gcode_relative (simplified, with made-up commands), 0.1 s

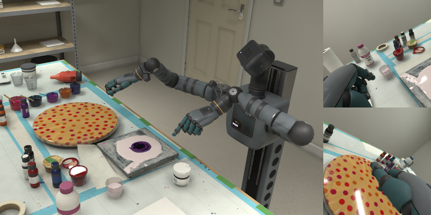R 488 -418 178, 21 -15 -97, 79 -55 26, 0, tips 64 96 80, 23 80 104, 5 85 112, -13 78 106, -32 69 91. L 449 11 202, 23 -28 -93, -96 8 -26, 71, tips 15 12 123, 15 -104 124, 6 -44 74, -10 -40 66, -22 -39 60. Camera 1196 814 873, -54 -70 -46, -80 60 4

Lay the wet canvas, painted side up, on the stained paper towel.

M2
